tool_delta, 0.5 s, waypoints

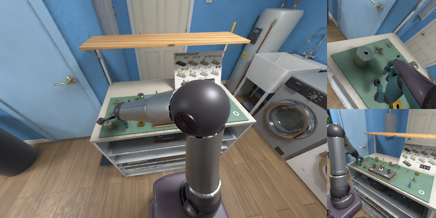R -234 544 404, 0 100 0, -47 0 88, 19, tips 17 23 106, 17 71 108, 7 43 74, -10 40 66, -21 39 60. Base. Head -7 46. Camera 579, 0 72 70, 100 0 0

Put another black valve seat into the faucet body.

R497499523500500500501t500500500i500500500m500500500r500501500l500500499 B500500500
